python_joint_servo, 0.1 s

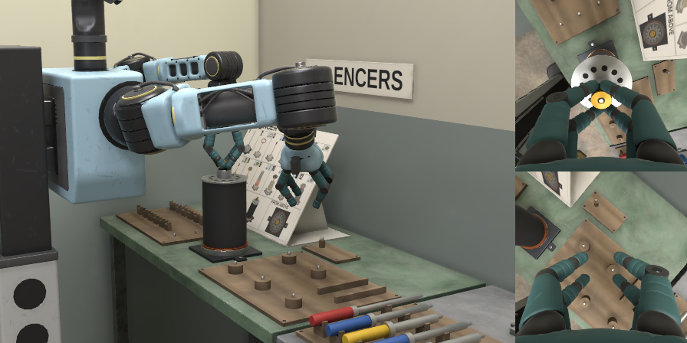R joints 108 57 -109 124 -95 60 -61, 462 -132 166, 32 27 -91, 64 -77 -1, 34, tips 19 -25 131, 19 25 131, -19 25 131, -19 -25 131. L joints 98 41 -86 116 100 -96 -128, 394 109 209, 0 0 -100, 91 -41 0, 1, tips 20 6 129, 19 -11 131, -19 -3 129, -19 10 131. Torso joints 660. Base. Camera -391 -1379 502, 50 85 -18, 86 -51 0
right.servo_j([1.892, 1.000, -1.895, 2.165, -1.656, 1.043, -1.066])
right.gripper.move(0.034)
right.move_thumb(0.019, -0.025, 0.131)
right.move_index(0.019, 0.025, 0.131)
right.move_middle(-0.019, 0.025, 0.131)
right.move_ring(-0.019, -0.025, 0.131)
left.servo_j([1.719, 0.716, -1.502, 2.032, 1.745, -1.674, -2.238])
left.gripper.move(0.001)
left.move_thumb(0.020, 0.006, 0.129)
left.move_index(0.019, -0.011, 0.131)
left.move_middle(-0.019, -0.003, 0.129)
left.move_ring(-0.019, 0.010, 0.131)
torso.move(0.660)
base.move(0.000, 0.000, 0.000)

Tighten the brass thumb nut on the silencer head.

right.servo_j([1.890, 0.998, -1.896, 2.163, -1.658, 1.041, -1.065])
right.move_index(0.019, 0.026, 0.131)
right.move_middle(-0.019, 0.026, 0.131)
left.servo_j([1.727, 0.719, -1.514, 2.030, 1.747, -1.666, -2.294])
left.move_thumb(0.019, 0.009, 0.130)
left.move_index(0.019, -0.008, 0.130)
left.move_middle(-0.019, -0.007, 0.130)
left.move_ring(-0.019, 0.008, 0.130)
